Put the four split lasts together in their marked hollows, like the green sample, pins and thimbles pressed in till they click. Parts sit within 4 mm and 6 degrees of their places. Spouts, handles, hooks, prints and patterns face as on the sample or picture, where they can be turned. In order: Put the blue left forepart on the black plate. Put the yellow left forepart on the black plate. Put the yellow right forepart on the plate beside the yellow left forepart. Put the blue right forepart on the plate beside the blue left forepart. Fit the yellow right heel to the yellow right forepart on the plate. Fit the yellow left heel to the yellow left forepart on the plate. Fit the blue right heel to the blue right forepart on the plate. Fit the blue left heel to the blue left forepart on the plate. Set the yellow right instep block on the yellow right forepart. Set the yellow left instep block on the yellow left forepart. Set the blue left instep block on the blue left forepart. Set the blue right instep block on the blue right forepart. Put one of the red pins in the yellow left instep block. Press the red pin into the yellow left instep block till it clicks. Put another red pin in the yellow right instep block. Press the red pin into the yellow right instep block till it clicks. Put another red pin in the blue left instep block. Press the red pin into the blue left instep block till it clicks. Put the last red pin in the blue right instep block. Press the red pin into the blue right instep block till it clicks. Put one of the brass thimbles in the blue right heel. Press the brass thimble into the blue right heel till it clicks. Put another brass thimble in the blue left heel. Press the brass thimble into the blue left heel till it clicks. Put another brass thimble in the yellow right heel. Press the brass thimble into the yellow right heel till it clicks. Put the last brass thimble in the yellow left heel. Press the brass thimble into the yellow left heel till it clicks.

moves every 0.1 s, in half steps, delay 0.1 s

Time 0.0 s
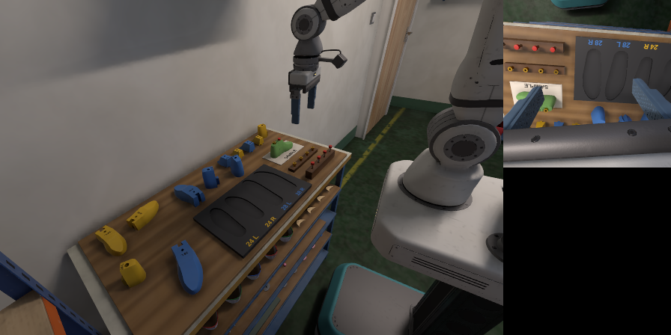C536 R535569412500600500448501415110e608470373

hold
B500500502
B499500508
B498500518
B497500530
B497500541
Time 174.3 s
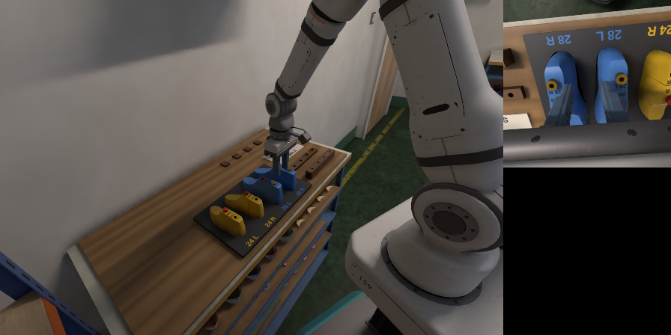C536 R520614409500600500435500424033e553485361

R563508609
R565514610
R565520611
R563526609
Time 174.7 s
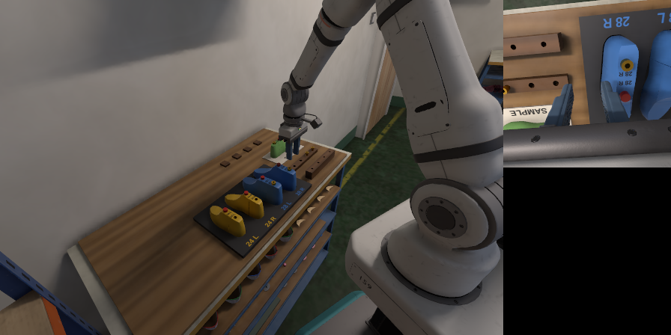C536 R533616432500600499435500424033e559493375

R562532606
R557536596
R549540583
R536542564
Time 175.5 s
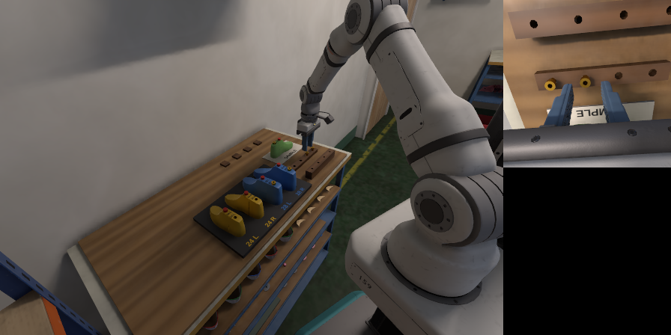C536 R551631463501600499435500424033e565511396

hold
R500500500
hold
R500502500
R500510500
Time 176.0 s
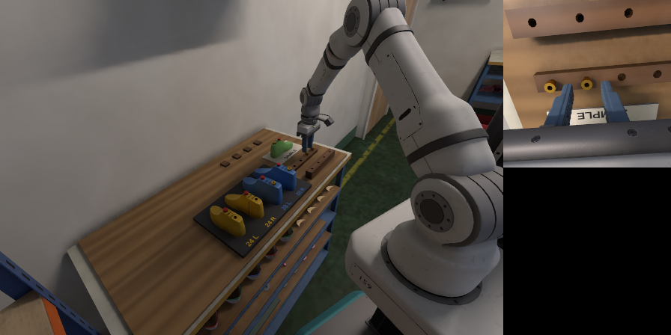C536 R551632463500600500435500424033e565511396

R500518500
R500520500
R500518500
R500510500
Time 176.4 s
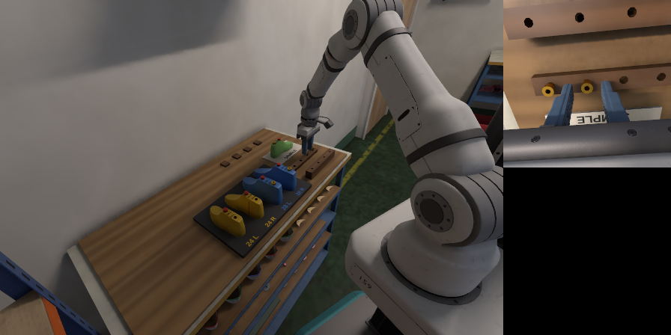C536 R551635463500600500435500424033e565514397

hold
R500500500
hold
R500500500500500500466
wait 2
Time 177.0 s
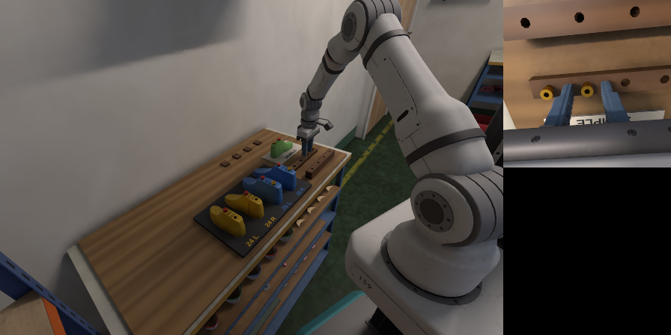C536 R551636463500600500435500424033e565514398

hold
hold
hold
R500498500
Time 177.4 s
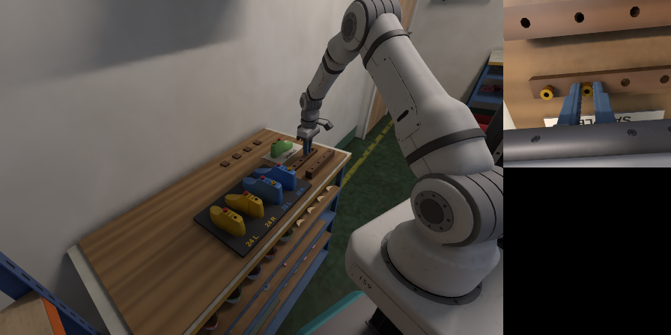C536 R551636463500600500435500424013e565514398

R500488500
R499472497
R493452489
R483438475
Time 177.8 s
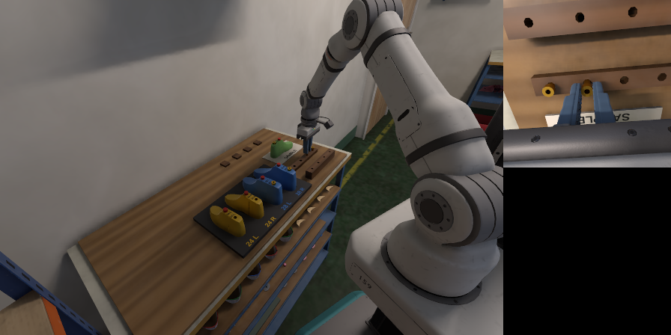C536 R550632463500600500435500424013e565510395

R464432450
R446434426
R437444408
R433454402
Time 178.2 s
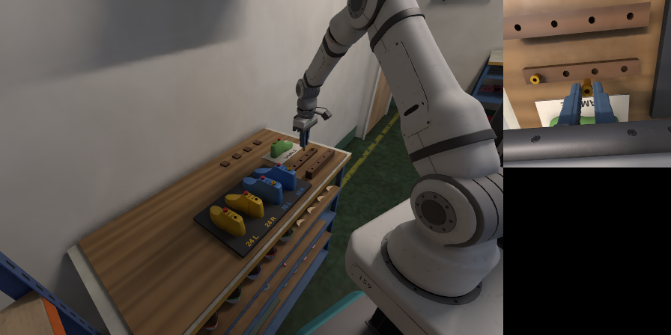C536 R542618450500600501435501424013e561497382

R429464401
R428470399
R428474397
R428478397
